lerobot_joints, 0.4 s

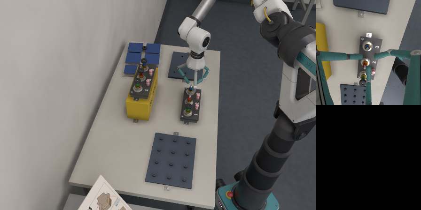R joints 38 108 -73 129 -100 56 79, 216 -422 84, 0 0 -100, -61 79 0, 36, tips 0 -24 168, 21 12 167, -21 13 168. Torso joints 478. Base. Camera 743 461 1063, -25 -63 -74, -94 35 2
{"j1.pos": 38.1, "j2.pos": 108.0, "j3.pos": -72.7, "j4.pos": 129.0, "j5.pos": -100.4, "j6.pos": 55.6, "j7.pos": 79.0, "grip.pos": 20, "thumb_x.pos": 0.0, "thumb_y.pos": -24.3, "thumb_z.pos": 167.7, "index_x.pos": 20.8, "index_y.pos": 12.4, "index_z.pos": 167.5, "middle_x.pos": -20.8, "middle_y.pos": 12.9, "middle_z.pos": 168.0, "t1.pos": 477.7, "forward.pos": 0.0, "left.pos": 0.0, "turn_left.pos": 0.0}

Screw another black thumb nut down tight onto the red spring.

{"j1.pos": 35.9, "j2.pos": 120.7, "j3.pos": -86.1, "j4.pos": 120.4, "j5.pos": -87.8, "j6.pos": 39.1, "j7.pos": 27.7, "grip.pos": 20, "thumb_x.pos": 0.0, "thumb_y.pos": -24.4, "thumb_z.pos": 167.8, "index_x.pos": 20.9, "index_y.pos": 12.4, "index_z.pos": 167.6, "middle_x.pos": -20.6, "middle_y.pos": 12.7, "middle_z.pos": 167.9, "t1.pos": 478.0, "forward.pos": -0.1, "left.pos": 0.0, "turn_left.pos": 0.0}
